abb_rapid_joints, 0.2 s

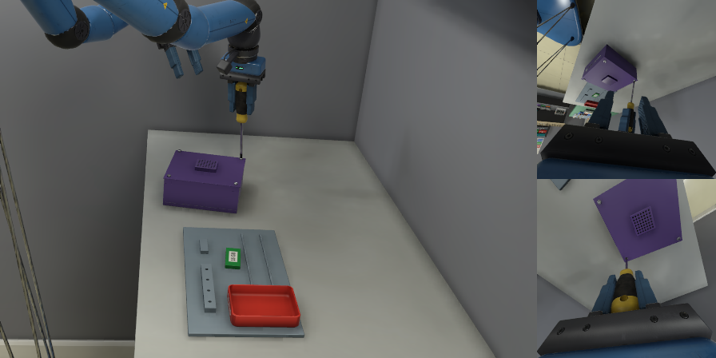R joints -33 54 37 0 -81 -11, 639 145 214, 13 9 -99, -69 72 -3, 32. L joints 27 32 76 39 -113 -101, 586 331 251, 13 -59 -80, 99 8 11, 44. Torso joints 842. Base. Camera -184 -1237 735, 51 76 -40, 85 -51 11
T_ROB_R: MoveAbsJ [-32.7,53.5,36.8,0.1,-81.4,-11.0], vmax, fine, tool0;
T_ROB_R: g_MoveTo 31.6;
T_ROB_L: MoveAbsJ [27.4,31.9,75.6,39.4,-112.8,-100.8], vmax, fine, tool0;
T_ROB_L: g_MoveTo 44.2;
Set_torso [841.8];
Set_base [0.0,0.0,0.0];

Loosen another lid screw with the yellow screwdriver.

T_ROB_R: MoveAbsJ [-32.6,54.3,34.7,0.1,-80.1,-40.5], vmax, fine, tool0;
T_ROB_R: g_MoveTo 0.0;
T_ROB_L: MoveAbsJ [27.4,32.1,75.2,39.4,-112.7,-100.9], vmax, fine, tool0;
Set_base [0.1,-0.1,0.0];
